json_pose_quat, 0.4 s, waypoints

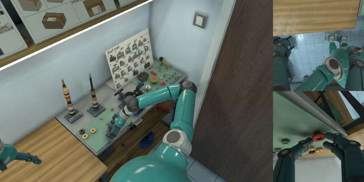R 464 -113 32, 22 58 -78, -83 54 17, 23, tips 0 -20 145, 12 22 147, -12 18 146. L 293 328 396, 0 0 -100, 0 -100 0, 126, tips 0 75 145, 12 -74 147, -12 -74 147. Base. Camera -176 228 1058, 55 -46 -70, -64 -77 1
{"right": {"position": [0.464, -0.113, 0.032], "rotation": [0.244, -0.427, 0.842, 0.222], "gripper": 0.023, "thumb": [0.000, -0.020, 0.145], "index": [0.012, 0.022, 0.147], "middle": [-0.012, 0.018, 0.146]}, "left": {"position": [0.293, 0.328, 0.396], "rotation": [0.000, 1.000, 0.000, 0.000], "gripper": 0.126, "thumb": [0.000, 0.075, 0.145], "index": [0.012, -0.074, 0.147], "middle": [-0.012, -0.074, 0.147]}, "base": [0.000, 0.000, 0.000]}

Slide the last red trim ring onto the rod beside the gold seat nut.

{"right": {"position": [0.530, -0.142, 0.173], "rotation": [0.255, -0.383, 0.863, 0.209], "gripper": 0.009, "thumb": [0.000, -0.016, 0.144], "index": [0.012, 0.017, 0.145], "middle": [-0.012, 0.018, 0.145]}}
